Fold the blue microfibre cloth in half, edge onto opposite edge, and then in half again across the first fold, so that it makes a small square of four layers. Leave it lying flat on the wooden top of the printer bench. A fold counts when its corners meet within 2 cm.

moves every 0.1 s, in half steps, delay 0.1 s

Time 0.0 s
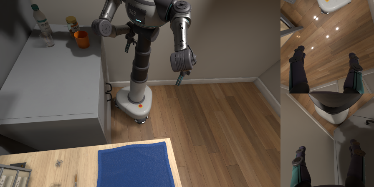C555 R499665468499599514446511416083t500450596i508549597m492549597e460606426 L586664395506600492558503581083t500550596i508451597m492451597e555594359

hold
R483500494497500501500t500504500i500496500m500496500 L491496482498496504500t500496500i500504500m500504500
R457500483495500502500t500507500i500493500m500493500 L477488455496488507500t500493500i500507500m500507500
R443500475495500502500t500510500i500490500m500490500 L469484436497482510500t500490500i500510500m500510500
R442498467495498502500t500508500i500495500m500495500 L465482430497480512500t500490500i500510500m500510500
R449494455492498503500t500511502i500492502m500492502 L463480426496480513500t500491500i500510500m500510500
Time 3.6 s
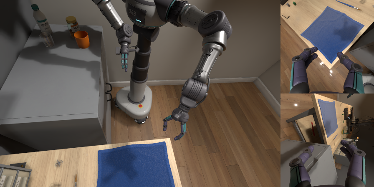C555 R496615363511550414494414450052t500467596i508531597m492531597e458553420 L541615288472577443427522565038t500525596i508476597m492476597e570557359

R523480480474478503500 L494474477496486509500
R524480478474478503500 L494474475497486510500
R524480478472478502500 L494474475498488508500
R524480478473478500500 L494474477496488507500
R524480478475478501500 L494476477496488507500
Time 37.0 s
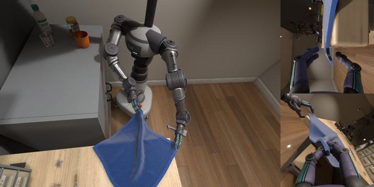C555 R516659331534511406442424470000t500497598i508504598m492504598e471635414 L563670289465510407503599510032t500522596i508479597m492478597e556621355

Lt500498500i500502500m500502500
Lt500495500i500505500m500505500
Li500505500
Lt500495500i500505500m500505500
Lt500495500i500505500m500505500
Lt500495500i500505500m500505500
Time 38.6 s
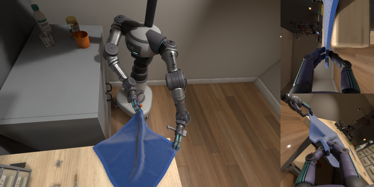C555 R516659331534511406442424470000t500497598i508504598m492504598e471635414 L563670289465510407503599510002t500507598i508493599m492494598e556621355

Lt500489494i500511495m500509496
Lt500479487i500519490m500516491
Lt500471479i500526485m500522485
Lt500470477i500527483m500523484
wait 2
R500496500 L500498500t500472478
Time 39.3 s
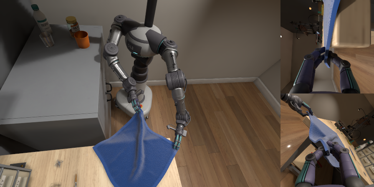C555 R516659331534511406442424470000t500497598i508504598m492504598e471635414 L563670289465510407503600509000t500505597i508493599m492496598e556621355

R500488500e499494502 L500490500e500490500
R500478500e499482502 L500480500e500480500
R499468502e500468500 L500470500e500470500
R500458500e500458500 L502458501e500460500
R500448500e498450499 L499448502i500525484e498450499
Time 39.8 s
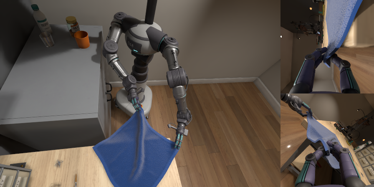C555 R516653331534511406442424470000t500497598i508504598m492504598e471631414 L563665289465510407503599510000t500504597i508495598m492497598e556617355

R499444502e496448498 L499444502e497446501
R499450502e498452499 L500450500e500452500
R500454500e500454500 L500454500e500454500
R500456500e501456498 L500456500e500456500
R500460500e500460500 L500458500e500460500
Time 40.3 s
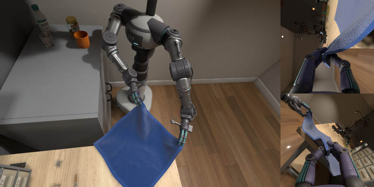C555 R515640331534511406442424470000t500497598i508504598m492504598e470617414 L563651289465510407503599510000t500504597i508495598m492497598e556603355

R499464502e500464500 L499462502e500462500
R501460503e500462500 L499460502e500460500
R502458501e502458501 L500458500e500458500
R500454500e502456501 L500454500e500456500
R500452500e500454500 L502454501e500454500
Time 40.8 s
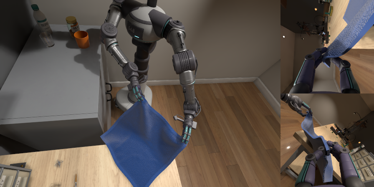C555 R516629331534511406442424470000t500497598i508504598m492504598e470606414 L563640289465510407503599510000t500504597i508495598m492497598e556592355

R499454502e500454500 L500454500e500456500
R499454502e500456500 L500454500e500456500
R500454500e500456500 L499454502e500454500
R500456500e501456498 L499454502e500456500
R500462500e500462500 L500462500e500462500
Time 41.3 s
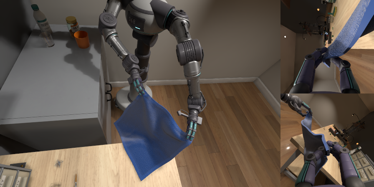C555 R515616331534511406442424470000t500497598i508504598m492504598e470594414 L563627289465510407503599510000t500504597i508495598m492497598e556580355

R502472501e502472501 L500472500e503472499
R501482503e504480502 L502482501e503482499
R499492502
hold
hold
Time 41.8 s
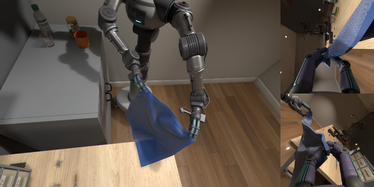C555 R516611331534511406442424470000t500497598i508504598m492504598e471587414 L563622289465510407503599510000t500504597i508495598m492497598e556573355

R500496500
hold
hold
hold
hold
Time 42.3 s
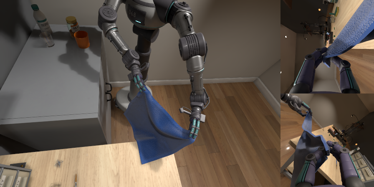C555 R515611331534511406442424470000t500497598i508504598m492504598e471587414 L563622289465510407503599510000t500504597i508495598m492497598e556573355

hold
hold
hold
hold
hold
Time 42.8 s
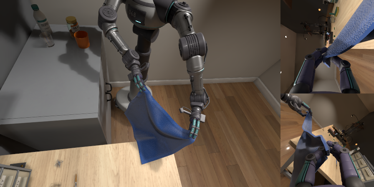C555 R516611331534511406442424470000t500497598i508504598m492504598e471587414 L563622289465510407503599510000t500504597i508495598m492497598e556573355

hold
hold
hold
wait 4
R482478523509506495500 L476472513504510497500
R462460546520514492500 L450446525510518494500
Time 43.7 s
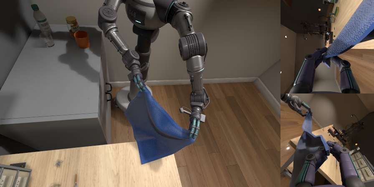C555 R515611332533511406441425470000t500497598i508504598m492504598e468584414 L562622290465511407504599510000t500504597i508495598m492497598e555570355

R451454559524516492500 L440434531512520493500
R451454559524514492500 L443434530510520494500
R455454556523514489500 L444436528510522494500
R455454556523516489500 L442438527512522495500
R454454558524516492500 L441438529510520494500
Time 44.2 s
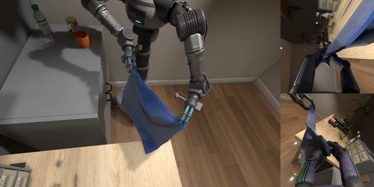C555 R504600345523527407432436465000t500497598i508504598m492504598e455566419 L548606297450521416512598518000t500504597i508495598m492497598e547554359

R456454559524514492500 L440438531510520494500
R459458560523516489500e471438550 L439442533510520494500
R461462561521518488500m500478485 L438450536507520495500
R463466562521518488500 L436456540504520495500
R466468566520520486500 L434462544504520497500e463472544
